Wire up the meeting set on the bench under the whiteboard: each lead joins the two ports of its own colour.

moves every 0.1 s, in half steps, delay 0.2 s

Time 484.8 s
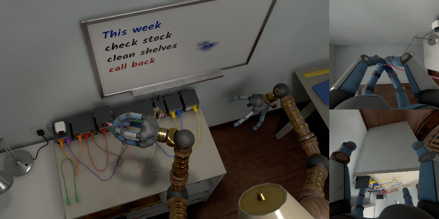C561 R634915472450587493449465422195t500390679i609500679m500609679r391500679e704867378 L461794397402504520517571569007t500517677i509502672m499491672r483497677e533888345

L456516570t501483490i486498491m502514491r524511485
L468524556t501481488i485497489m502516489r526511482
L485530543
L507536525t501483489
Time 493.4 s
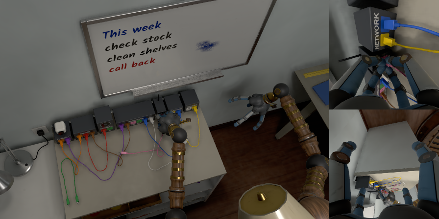C561 R634915472450587493449465422195t500390679i609500679m500609679r391500679e704867378 L517925468472566570583553483006t500518677i508504672m497492672r482496677e534908319

L500490493t500502499i502500499m500498499r499501499
L501482491t500503499i503500500m500496500r497501499
L503472485t500503499m500497500
L504468481t500503500i505499502m501494502r496501500
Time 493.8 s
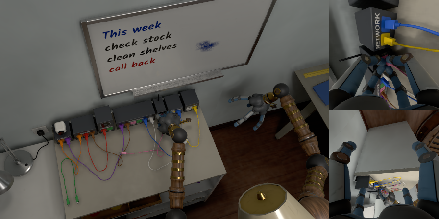C561 R634915472450587493449465422195t500390679i609500679m500609679r391500679e704867378 L517923467472566570583553483011t500521677i510504671m497490671r480497677e534909318

L495466472500494500500t500503501i510498504m502490504r496502501
L485468462502488501500t500503502i512497506m502488506r496502502
L473472452502480501500t500503502i511497505m502490505
L461480444500474500500m501493503r498501501
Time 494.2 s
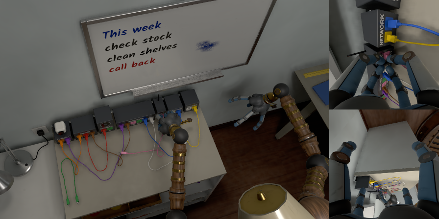C561 R634915472450586493449465422195t500390679i609500679m500609679r391500679e704867378 L516916462470565569583554486022t500524677i517503674m498482674r476498677e535910316

L454486436500470500500i504499502m501496502
L448488432502466501500r499501500
L445494432502464501500t500501500i502500501
L444496434502464501500
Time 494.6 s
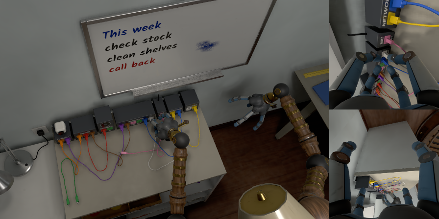C561 R634915472450586493449464422195t500390679i609500679m500609679r391500679e704867378 L506912447455565561584554506034t500527679i526500678m500473679r473499679e535913310

L441500434500464503500
L441504434500462503500
L440508436500462503500
L439512438500464503500
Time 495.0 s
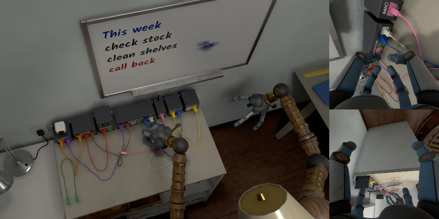C561 R634915472450586493449465422195t500390679i609500679m500609679r391500679e704867378 L494912434441563550580554526035t500527679i527500679m500473679r473500679e534914306

L439516440499466502500
L440518443499466502500
L447524451500470503500
L456528462500478503500
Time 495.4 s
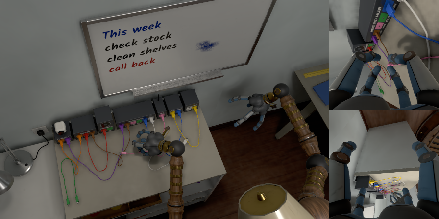C561 R634915472450586493449465422195t500390679i609500679m500609679r391500679e704867378 L481915421429563533570555546035t500528679i527500679m500473679r473500679e533915303

L464528475500484500500
L474526484500490500500
L486518492
L493508495500498500500
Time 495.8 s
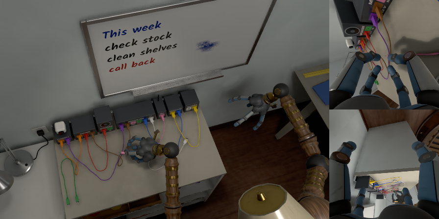C561 R634915472450587493449465422195t500390679i609500679m500609679r391500679e704867378 L471922413424562521561555557035t500528679i527500679m500473679r473500679e532916301

hold
hold
hold
L481512503
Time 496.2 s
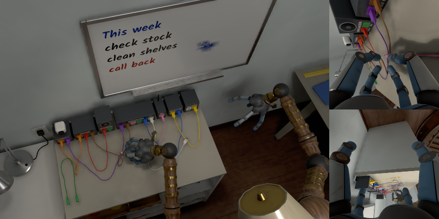C561 R634915472450587493449465422195t500390679i609500679m500609679r391500679e704867378 L470923412424562520560556557035t500528679i527500679m500473679r473500679e532916301

L463526508
L464530506
L475528504
L484522501
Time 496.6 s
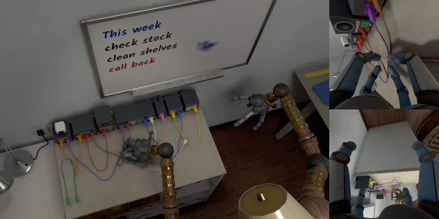C561 R634915472450587493449465422195t500390679i609500679m500609679r391500679e704867378 L464928414424562520560556557035t500528679i527500679m500473679r473500679e531916301

L494516498
L498508499
L498504499t500498500i497500500m500503500r502500500
Lt500493501i495500500m500505500r504501501
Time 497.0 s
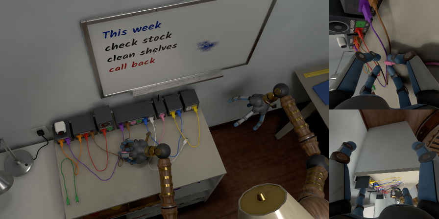C561 R634915472450586493449465422195t500390679i609500679m500609679r391500679e704867378 L463931415424562520560556557034t500527678i527500679m500473679r474499678e530916301

L500504497m500505500
L500504497i495500500m500505500r504501500
L498504499t500496500i495500500m500505500r500501500
Lt500497499i497500499m500503499r503502499
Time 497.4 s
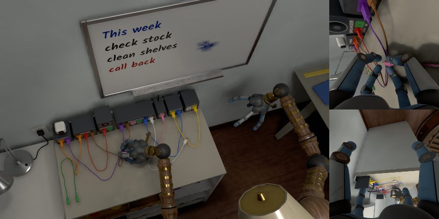C561 R634915472450586493449465422195t500390679i609500679m500609679r391500679e704867378 L463932415424562520560556557022t500520679i522500679m500479679r478498679e530916301

Lt500493497i492500496m500508496r510502496
L498502496t500489495i487500493m500513493r516503493
Lt500489494i487500493m500513493r516503492
L500494497t500493497i496500498m500504498r509505496
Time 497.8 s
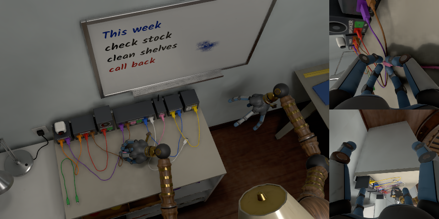C561 R634915472450587493449465422195t500390679i609500679m500609679r391500679e704867378 L462933414424562520560556557009t500516678i512500675m500488675r483495677e530916300

L500486497m500502499r508506496
L498478499t500494497
L498474499
L498472499t500494497i500499500m500501500r507506497
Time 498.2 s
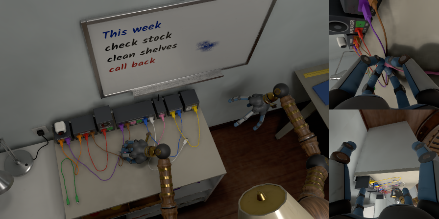C561 R634915472450587493449465422195t500390679i609500679m500609679r391500679e704867378 L462930414424562520560555557008t500516679i511501674m500489675r483494677e530916301

L500474497t500495497r506506497
L500484497i501499501m501500500
L498492499t500497499i504499503m500497502r503506499
Li503499502
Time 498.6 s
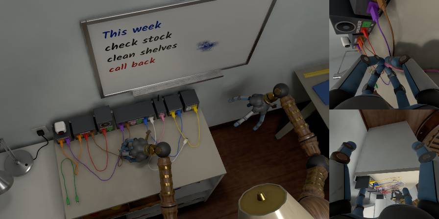C561 R634915472450587493449465422195t500390679i609500679m500609679r391500679e704867378 L462925415424562520560555557009t500516678i512501675m500488675r483494678e530916302

L500498497m500498501
Lt500496498
hold
hold
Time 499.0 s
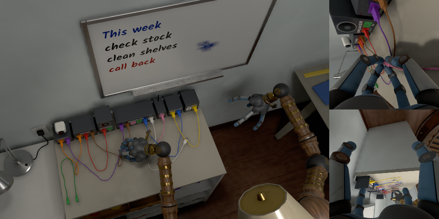C561 R634915472450587493449465422195t500390679i609500679m500609679r391500679e704867378 L462925415424562520560555557012t500518679i515500677m500486677r482495678e530916303

Lt500497498i501500501m500499501r503504499
L500498500500504500500t500495498i500500499m500501500r504504498
L509488509500516500500t500492496i495500497m500506497r509504495
L516478516500528500500t500489494i490500494m500510494r514504492
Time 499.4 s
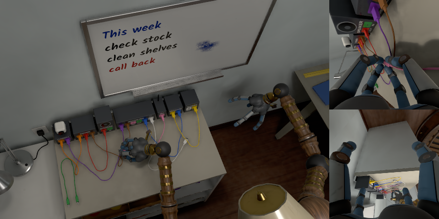C561 R634915472450587493449465422195t500390679i609500679m500609679r391500679e704867378 L463924415425562522562556555012t500517679i515500676m500486677r482495678e530916302

L516482519500534500500
L516488523500536500500t500489494i492499496m500509495r515505492
L517494524500536497500t500487493i490499494m501512493r518506490
L517496524500536497500t500485491i488499492m501514491r520506488
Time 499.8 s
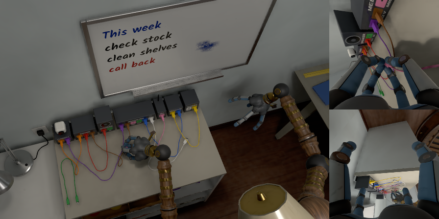C561 R634915472450586493449465422195t500390679i609500679m500609679r391500679e704867378 L467921420431562538573556540007t500516678i510501674m499489675r484494677e530917298

L516498523500536500500t500483490i485499491m501517489r523506486
L516498523500536500500t500481488i484498489m501520487r525507484
L516500523501536498500t500479486i482498487m500522484r527507481
L516500526501536498500t500479487r527507482
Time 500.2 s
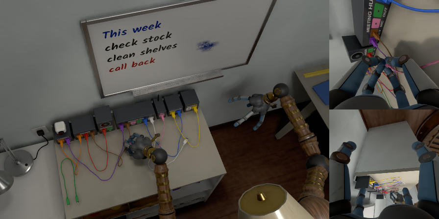C561 R634915472450586493449465422195t500390679i609500679m500609679r391500679e704867378 L471921427445563555581556518006t500515678i507502673m500490675r485493677e528918294

L516502526501538498500t500480487i484498488m500521485r526508483
L513504526500538497500i483498488m500522485
L515506528498536499500
L512506528500534500500
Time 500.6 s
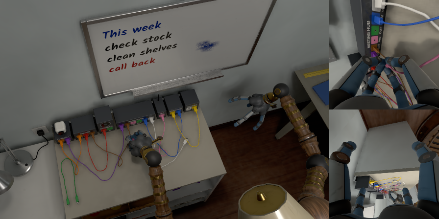C561 R634915472450587493449465422195t500390679i609500679m500609679r391500679e704867378 L476922434463564568583555494006t500515678i507502672m500490675r486493677e527918293

L508510527501528498500
L503512524501520498500
L502508514500514500500
L501504506500508500500t500483490i488498492m500517489r521509487
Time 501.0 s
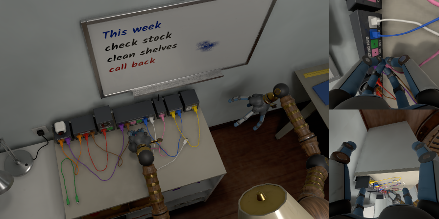C561 R634915472450587493449465422195t500390679i609500679m500609679r391500679e704867378 L479925441479564574580555475006t500515678i507502672m500490675r486493677e525918296

L500502503500504500500t500485492i491498494m500514491r518509489
Lt500486492i492498495m500513492r517510490
L498498499m500512492
Lt500487492i493498496m500511493r516510491
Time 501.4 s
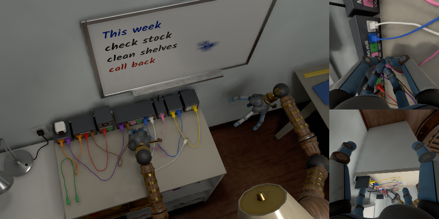C561 R634915472450587493449465422195t500390679i609500679m500609679r391500679e704867378 L479925442481564574579555473006t500515678i507502673m500490675r485493677e524917297

Lt500488493i494498496r515510491
Lm500510494r514510491
L499500502501498498500i495498497m500509495r513510492
L496500517507490500500t500488493
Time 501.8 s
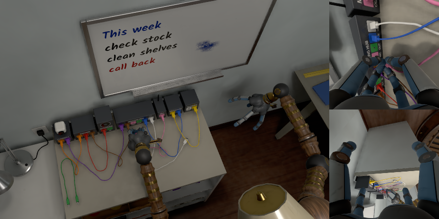C561 R634915472450587493449465422195t500390679i609500679m500609679r391500679e704867378 L479925442481564575579555473006t500515678i507502673m500490675r485493677e524917297

L492500529510484502500
L492502529512482504500t500487493i494498496m500510494r515510491
L496502524510484502500t500486492i491498495m500513492r518510490
L496500517506490502500t500484490i489498493m500515490r520510488
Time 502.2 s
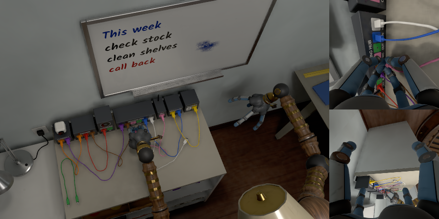C561 R634915472450587493449465422195t500390679i609500679m500609679r391500679e704867378 L477926448472558576581557486006t500515679i508502673m500489675r485493677e525917299

L495498511t500486492i492498495m500512492r517510490
L495498507t500489494i496498498m500508495r513511493
L497498505i496498497r514507492
L498498503
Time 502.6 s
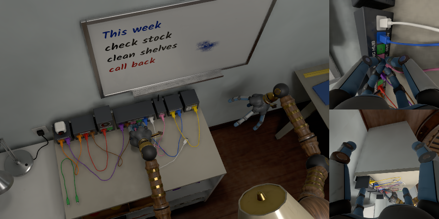C561 R634915472450587493449465422195t500390679i609500679m500609679r391500679e704867378 L476926451469557576581558490006t500516679i507502673m500490675r485494678e525916301

L496498502i496498497r514507492
L496498502
Lt500491496i499498500m500505498r510507495
L497498500t500490494i496498498m500507496r512507493
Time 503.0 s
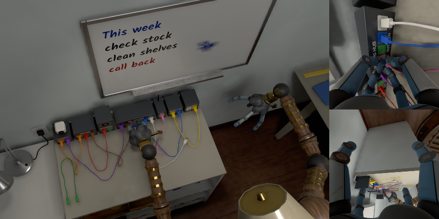C561 R634915472450587493449465422195t500390679i609500679m500609679r391500679e704867378 L476925452469557576581558490006t500516679i508502673m500490675r485493677e525916302

Lt500488494i494498497m500510495r515507492
L497500500t500487493i493498496m500511494r516507491
Lt500486492i492498495m500511493r517507490
Lt500487493i493497496r516507491
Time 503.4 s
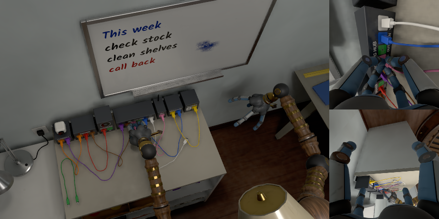C561 R634915472450586493449465422195t500390679i609500679m500609679r391500679e704867378 L476925452469557576581558490006t500516679i508503673m500490675r485493677e525916302

Lt500488493i494497497m500509494r514507492
Lt500489494i496497498m500508495r513507493
L497500500m500507496
L497500505i497498498r512507493
L497500505t500490494
L497500505t500490495m500506496r512507494
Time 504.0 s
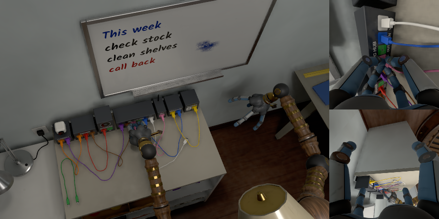C561 R634915472450587493449465422195t500390679i609500679m500609679r391500679e704867378 L476926452469557576581558490006t500516679i508502674m500489675r485493678e525916302

L497502505
L497500505t500489494i495498498m500508495r513507493
L495500507i495498497m500509495
L494500508
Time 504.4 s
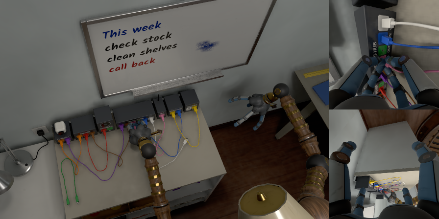C561 R634915472450587493449465422195t500390679i609500679m500609679r391500679e704867378 L476926453469557576581558490007t500516679i508502673m500489675r485493678e525915303

L494500508i496498498m500508496
L496502509
L495502507
L495502507
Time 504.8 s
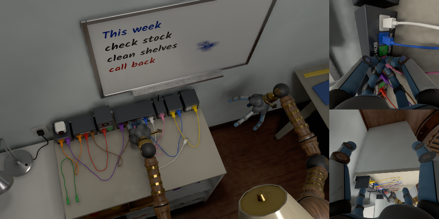C561 R634915472450586493449465422195t500390679i609500679m500609679r391500679e704867379 L475926454469557576581558490007t500516679i508502674m500489676r485493677e525915304

hold
L495502507t500490495i497498498m500507496r512507494
Lm500506496r511507494
Li498498499
Lm500506497r511507495
hold
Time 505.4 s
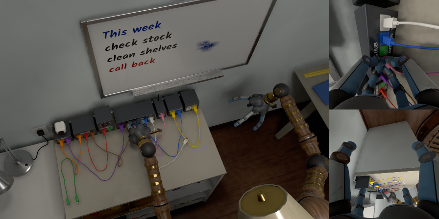C561 R634915472450587493449465422195t500390679i609500679m500609679r391500679e704867379 L475926455469557576581558490007t500516679i508502674m500489676r485493678e525915305

L497502505
hold
L495502507t500491495m500506497r510507495
Li499498500m500505498
L495502507t500492496i500498500m500504498r508507496
Lm500503498
Lt500493496i501498500r507507496
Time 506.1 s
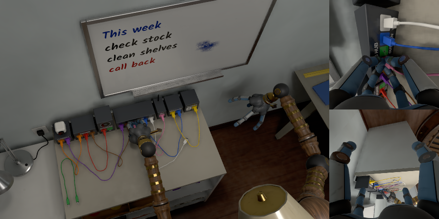C561 R634915472450587493449465422195t500390679i609500679m500609679r391500679e704867379 L475926455469557576581558490007t500516679i509502674m500489676r484494678e525915305

Lt500493497i501498501m500502499r507506497
hold
Lt500490495i497498499m500506497r511506495
hold
Lt500492496i498498499m500504498r509504496
L497500505t500496497i503498501m500499500r504504498
L497496505t500503499i510498503m500492502r497504500
L497494505t500507499i514498504m500488503r493504501
L498492503t500503500i510498504m500490504r496504501
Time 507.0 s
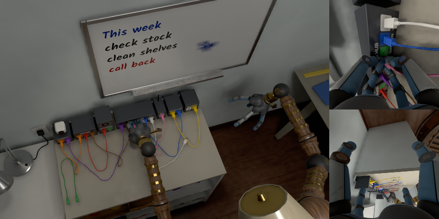C561 R634915472450587493449465422195t500390679i609500679m500609679r391500679e704867379 L475926455469557576581558490010t500518679i511502674m500488675r483494678e525914305

Lt500507500i517497506m501484505r491505502
Lt500505500i519496507m502482506r491506501
Lt500504500i522496507m503480506r490507501
Li523495508m503481506r492506501
